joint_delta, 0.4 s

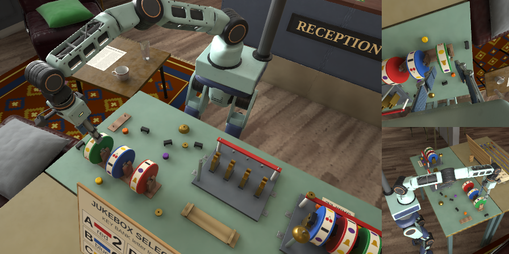R joints 38 66 45 46 -41 90 -2, 603 -248 163, -19 2 -98, -8 -100 0, 58. Torso joints 425. Base. Camera 941 279 855, -59 -27 -76, -46 88 5

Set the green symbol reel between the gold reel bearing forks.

R496524484515496461512500 B500500500
